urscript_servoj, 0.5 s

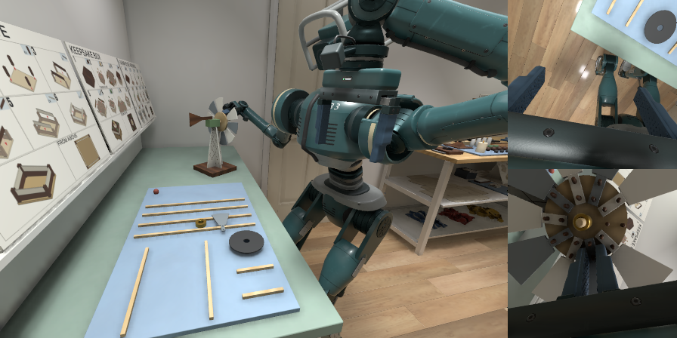R joints -36 42 87 92 130 -92 -10, 231 -575 1053, 85 50 -13, -26 62 74, 10. L joints 141 67 -107 115 -58 109 -129, 331 301 1115, 0 -1 -100, 0 -100 1, 110. Torso joints 333. Base. Camera 665 569 1209, -46 -82 -34, -88 48 4
servoj([-0.6339, 0.7358, 1.5106, 1.6111, 2.2619, -1.6044, -0.1725]) # right
rq_move(231) # right
servoj([2.4676, 1.1710, -1.8596, 2.0061, -1.0172, 1.9081, -2.2555]) # left
rq_move(0) # left
set_torso([0.333])
set_base([0.000, 0.000, 0.0000])

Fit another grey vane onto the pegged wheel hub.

servoj([-0.6663, 0.7485, 1.4247, 1.5062, 2.3869, -1.5911, 0.0766]) # right
rq_move(254) # right
servoj([2.4661, 1.1722, -1.8605, 2.0072, -1.0183, 1.9066, -2.2559]) # left
set_torso([0.334])
set_base([0.000, 0.000, 0.0001])
